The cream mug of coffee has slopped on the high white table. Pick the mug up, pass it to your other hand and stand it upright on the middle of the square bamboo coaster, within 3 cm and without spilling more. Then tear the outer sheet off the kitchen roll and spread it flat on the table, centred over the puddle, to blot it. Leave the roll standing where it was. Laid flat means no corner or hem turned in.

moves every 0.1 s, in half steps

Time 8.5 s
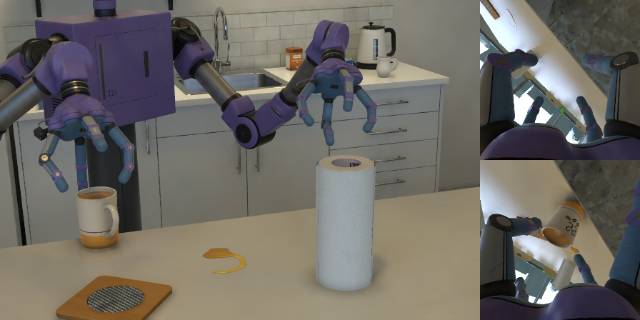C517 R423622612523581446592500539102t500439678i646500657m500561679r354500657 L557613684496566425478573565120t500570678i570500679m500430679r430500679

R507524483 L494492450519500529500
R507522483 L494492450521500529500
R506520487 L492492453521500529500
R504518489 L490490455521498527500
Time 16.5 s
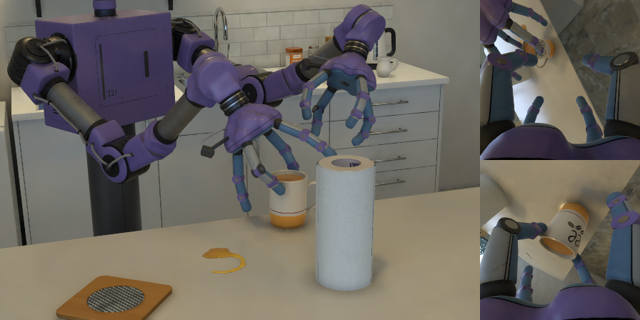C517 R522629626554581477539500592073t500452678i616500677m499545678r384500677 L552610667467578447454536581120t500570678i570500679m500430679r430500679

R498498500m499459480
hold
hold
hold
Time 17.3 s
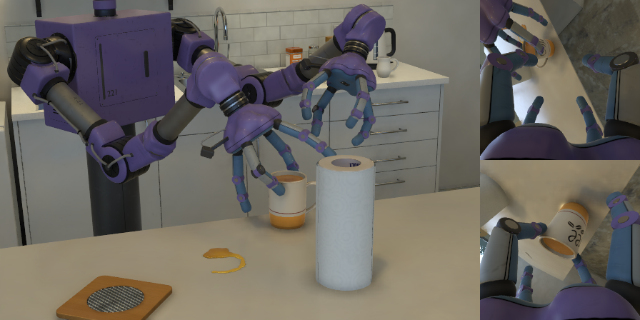C517 R522629626554581477539500592073t500452678i616500677m500545678r384500677 L552610667467578447454536581120t500570678i570500679m500430679r430500679

hold
hold
hold
R500498498t500525490m498465484
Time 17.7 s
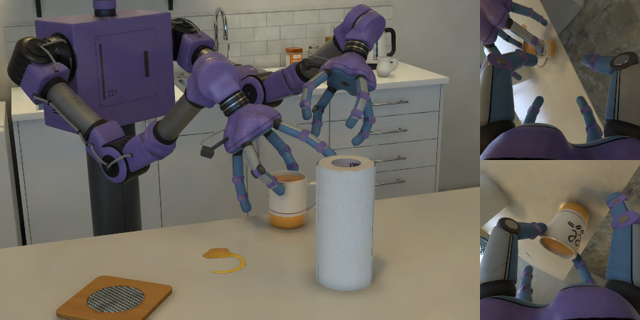C517 R522629626554581477539500592073t500452678i616500677m500545678r384500677 L552610667467578447454536581120t500570678i570500679m500430679r430500679

R499504496t500511497m499484495
R499504496t500499500m500501500
Rt500497500m500502500
Rt500495500m500504500
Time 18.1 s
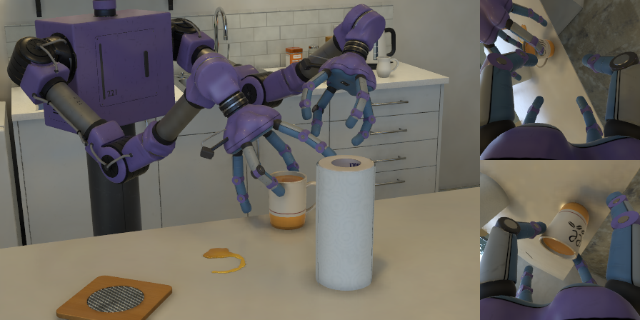C517 R522629625555581477539500592078t500450678i616500677m500548679r384500677 L552610667467578447454536581120t500570678i570500679m500430679r430500679

Rt500488500i513500493m500512500r487500493
Rt500491500i519500489m500514500r483500491
Ri520500488m500510500r483500490
Rt500499500i518500488m500503500r484500489
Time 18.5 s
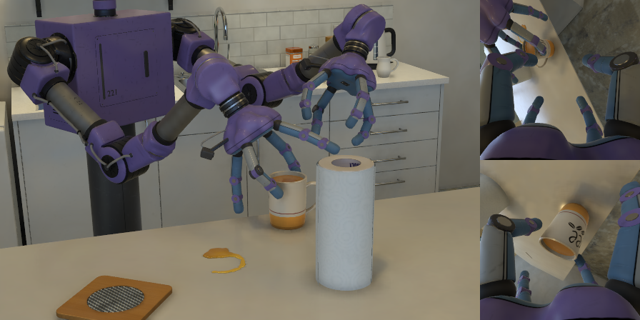C517 R522629625554581477539500592101t500440678i635500667m500561679r368500668 L552610667467578447454536581120t500570678i570500679m500430679r430500679

Ri512500491r486500489
R494494503i508500493r489500491
R489484506i504500496
R481470507
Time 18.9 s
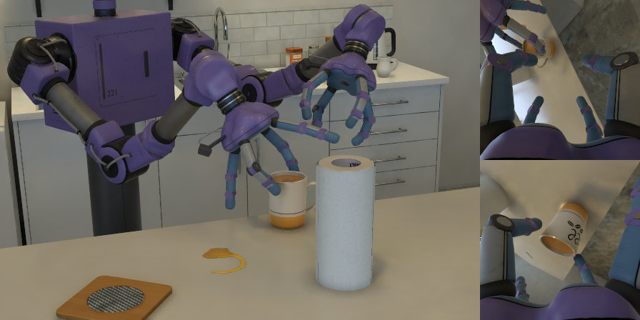C517 R520627626554581477539500592100t500440678i644500658m500560679r355500658 L552610667467578447454536581120t500570678i570500679m500430679r430500679

R473458511 L500500498
R463448508502498500500i501500499r499500499 L494502491
R456446503504494497500 L486506478
R452448492509486492500 L471510460
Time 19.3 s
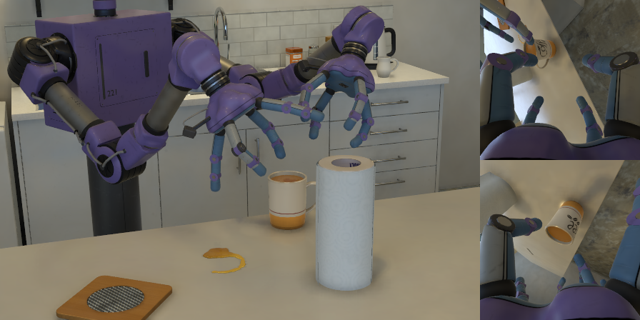C517 R512616627557580480536498593100t500440678i646500657m500560679r354500657 L550611664467578447454536581120t500570678i570500679m500430679r430500679

R452452482512480490500 L460514444
R450458468516476487500 L449520427
R449462464518474485500 L444522420
R454466465516474485500 L447520426
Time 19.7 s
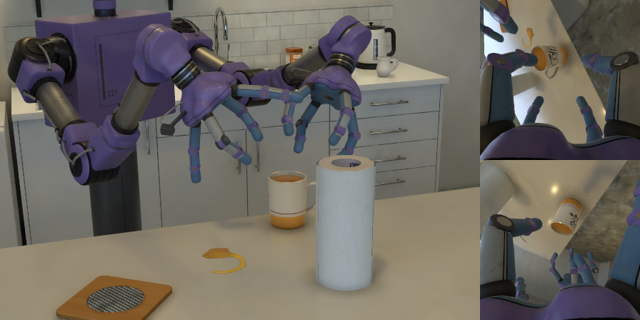C517 R502607622566575498519485597100t500440678i646500657m500560679r354500657 L539615648466578447454535582120t500570678i570500679m500430679r430500679

R460472470514478486500 L455516439
R472480478510484488500 L471512458
R482488487507490493500 L482506475
R493494495 L492502489
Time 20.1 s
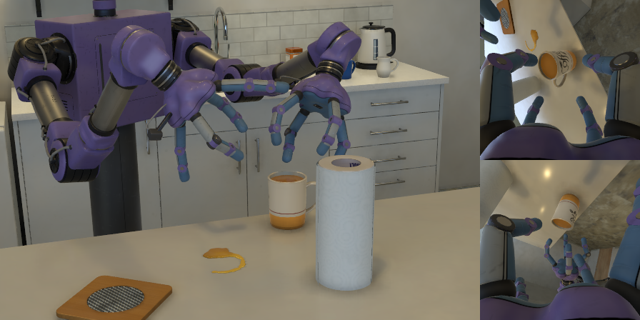C517 R497603618570570510507478597100t500440678i646500657m500560679r354500657 L533617640467578447454535581120t500570678i570500679m500430679r430500679

hold
hold
hold
hold
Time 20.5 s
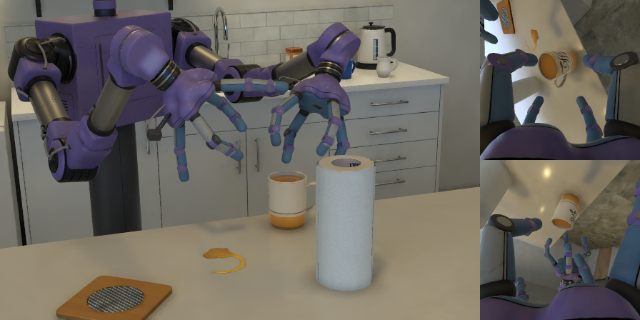C517 R497603618571570510507478597100t500440678i646500657m500560679r354500657 L533618640467578447454536581120t500570678i570500679m500430679r430500679

hold
hold
R502502500
hold
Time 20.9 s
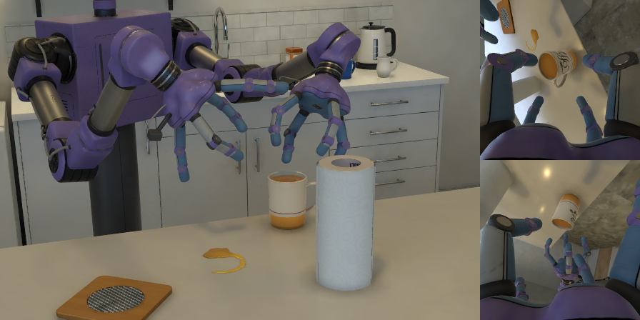C517 R497603618571570510507478597100t500440678i646500657m500560679r354500657 L533618640467578447454536581120t500570678i570500679m500430679r430500679

hold
hold
L497508494500498500500
L492516487498494502500
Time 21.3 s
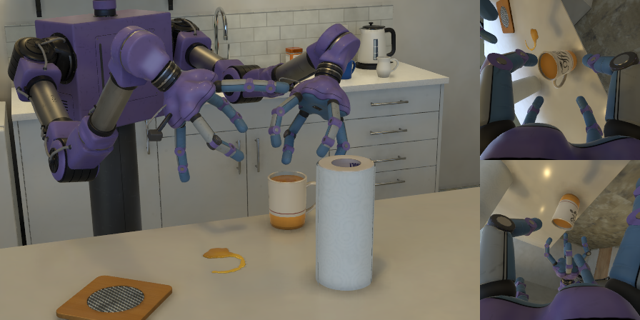C517 R497603618571570510507478597100t500440678i646500657m500560679r354500657 L533619639467578446453536581120t500570678i570500679m500430679r430500679

L482530479498490502500
L475542472500486500500
L470552467500484500500
L472554464500484500500
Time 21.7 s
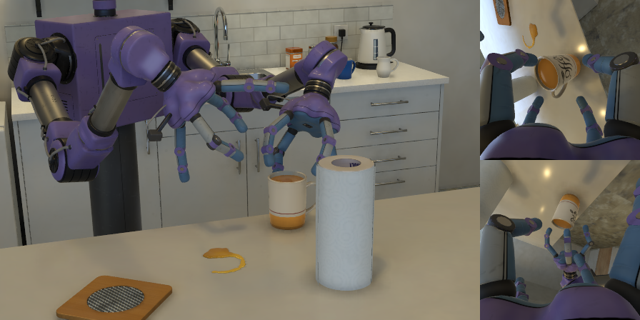C517 R497603618570570510508478597100t500440678i646500657m500560679r354500657 L527628633472577443444535575120t500570678i570500679m500430679r430500679

L476550466500486500500
L481544469
L488534476498496498500
L493528481
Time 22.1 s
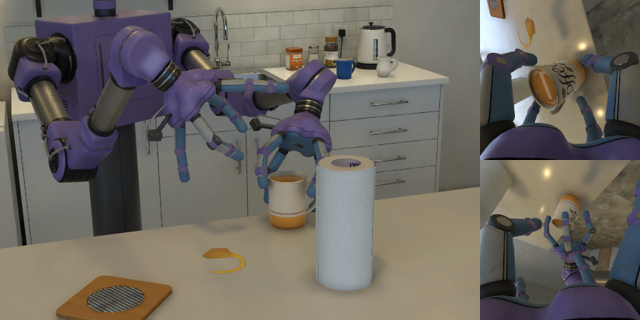C517 R497603618570570510508478597100t500440678i646500657m500560679r354500657 L524637627475577442441536572120t500570678i570500679m500430679r430500679

L494518487
L496510490500500500500
hold
L500500498
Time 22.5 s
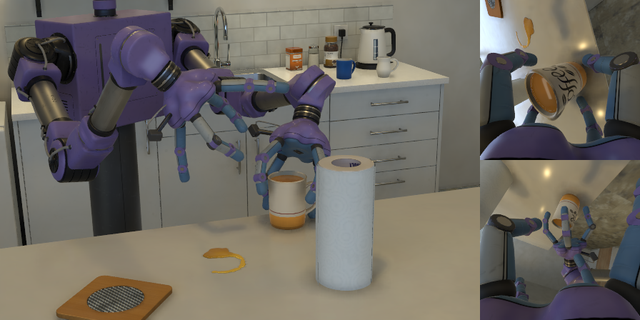C517 R497603618571570510507478597100t500440678i646500657m500560679r354500657 L523639625475577442441536572120t500570678i570500679m500430679r430500679

hold
hold
Lt500495500i495500500m500505500r505500500
hold
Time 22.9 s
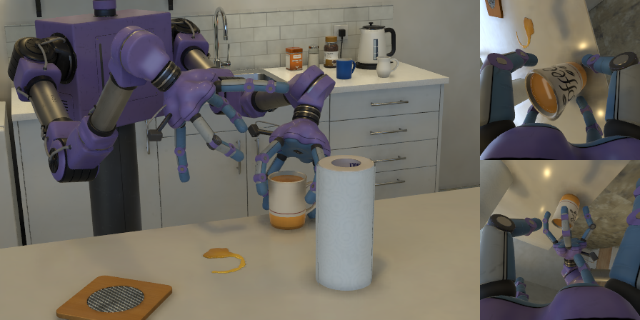C517 R497603618571570510507478597100t500440678i646500657m500560679r354500657 L523639625475577442441536572116t500568678i568500679m500432679r432500679

Lt500495500i495500500m500505500r505500500
Lt500495500i495500500m500505500r505500500
Li495500500m500505500r505500500
Lt500496500i495500500m500505500r505500500
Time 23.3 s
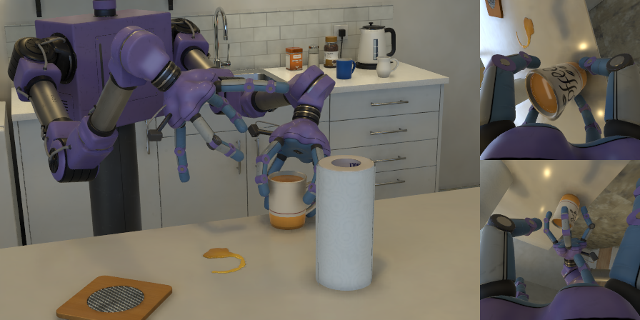C517 R497603618571570510507478597100t500440678i646500657m500560679r354500657 L523639625475577442441536572105t500562678i563500679m500438679r438500679

Lt500496500i495500500m500505500r505500500
Lt500496500i495500500m500505500r505500500
Lt500496500i495500500m500505500r505500500
Lt500496500i495500500m500505500r505500500
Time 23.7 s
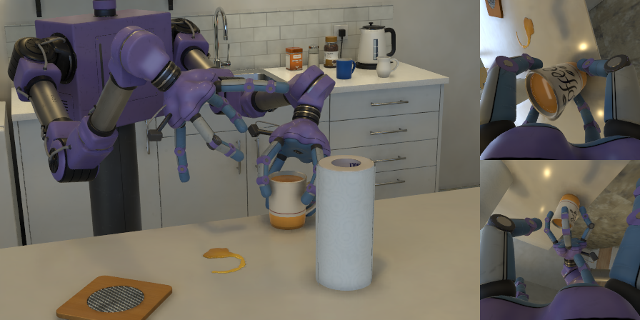C517 R497603618571570510507478597100t500440678i646500657m500560679r354500657 L523639625475577442441536572094t500557678i557500679m500443679r443500679

Lt500496500i495500500m500505500r505500500
Lt500496500i495500500m500505500r505500500
Lt500496500i501500500m500505500r499500500
Lt500496500i501500500m500505500r499500500
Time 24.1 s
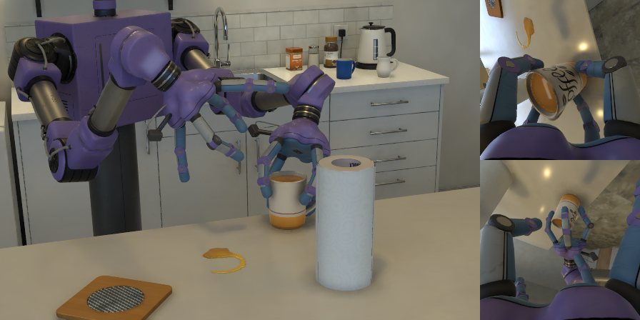C517 R497603618571570510507478597100t500440678i646500657m500560679r354500657 L523639625475577442441536572084t500553678i556500679m500449679r445500679

Lt500496500m500505500
Lt500501500m500505500
Lt500500501i499500500m500501500r501500500
Lt500489497i483500496m500515495r517500496
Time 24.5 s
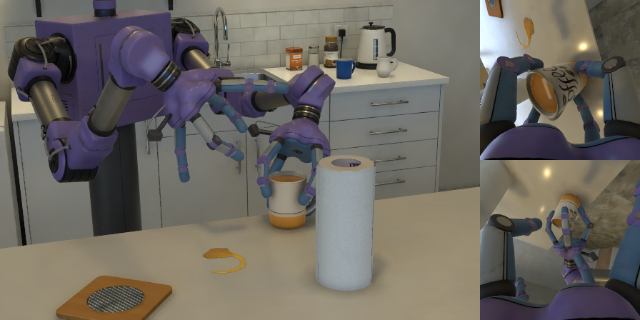C517 R497603618571570510507478597100t500440678i646500657m500560679r354500657 L523639625475577442441536572081t500552679i556500679m500452679r445500679

Lt500477492i467500489m500530488r532500489
Lt500469487i457500482m500541480r542500482
L500500500i460499483
Li463499484
